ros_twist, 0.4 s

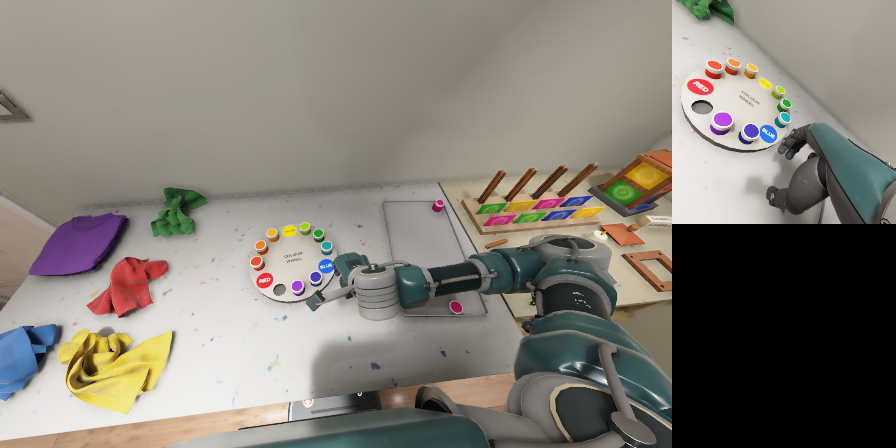R 358 -56 98, 0 3 -100, 99 15 1, 47, tips 15 16 125, 24 78 126, 6 78 125, -10 40 66, -21 39 60. Base. Camera 127 -12 654, 61 -6 -79, -11 -99 0

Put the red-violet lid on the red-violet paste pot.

twist: {linear: {x: -0.010, y: -0.235, z: -0.014}, angular: {x: -0.03, y: -0.01, z: -0.17}}
gripper: {position: 0.047}
thumb: {thumb_x: 0.000, thumb_y: 0.000, thumb_z: 0.000}
index: {index_x: 0.000, index_y: 0.000, index_z: 0.000}
middle: {middle_x: 0.000, middle_y: 0.000, middle_z: 0.000}
ring: {ring_x: 0.000, ring_y: 0.000, ring_z: 0.000}
little: {little_x: 0.000, little_y: 0.000, little_z: 0.000}
cmd_vel: {linear: {x: 0.000, y: 0.000}, angular: {z: 0.000}}
